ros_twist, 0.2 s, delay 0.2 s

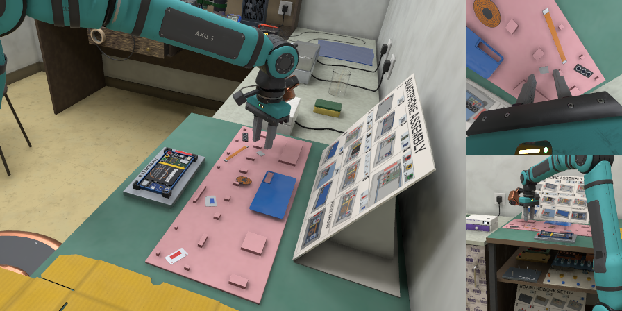R 613 484 48, 0 0 -100, -85 52 0, 35. Camera 749 -311 523, -21 81 -55, 95 31 9

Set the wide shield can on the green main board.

twist: {linear: {x: 0.001, y: 0.000, z: -0.064}, angular: {x: 0.00, y: 0.00, z: 0.00}}
gripper: {position: 0.025}
